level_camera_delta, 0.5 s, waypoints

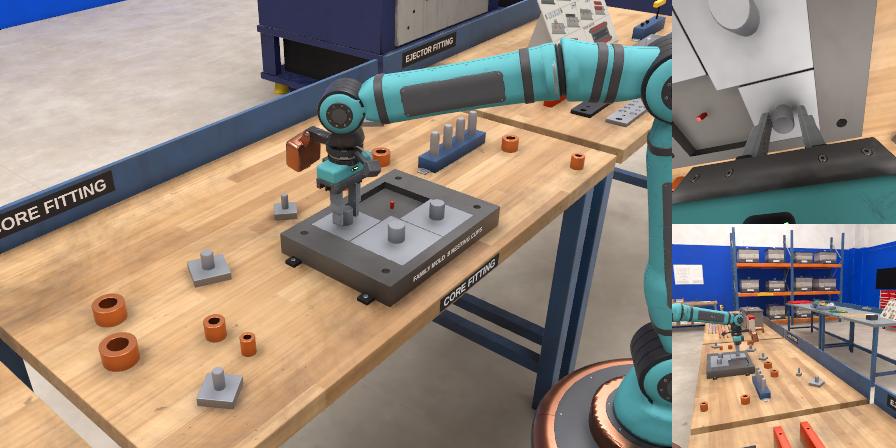R 3 694 1194, 0 100 0, -67 0 -74, 36. Camera 1619, -1 51 86, 100 2 0

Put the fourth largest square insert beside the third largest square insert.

R473448489500506500505
